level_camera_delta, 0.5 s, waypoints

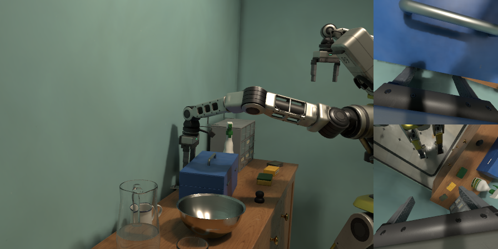R 616 43 1664, 0 100 0, -93 0 -36, 110. L 20 399 1483, -4 100 1, -28 0 -96, 88. Camera 526, 0 16 99, 100 -3 0

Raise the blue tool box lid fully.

R500500500 L500502500500500500479
